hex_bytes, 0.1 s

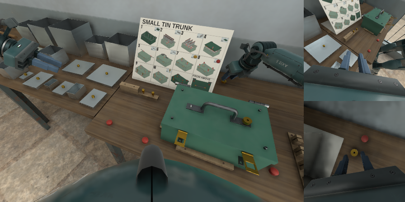R 392 440 557, -8 92 40, 98 0 19, 38. L -352 288 430, 82 57 8, 9 0 -100, 24. Base. Head 0 48. Camera 1285, 0 74 67, 100 0 0

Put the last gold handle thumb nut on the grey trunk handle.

80480086980A8007ECA7F800800800800800800C92800800800800800
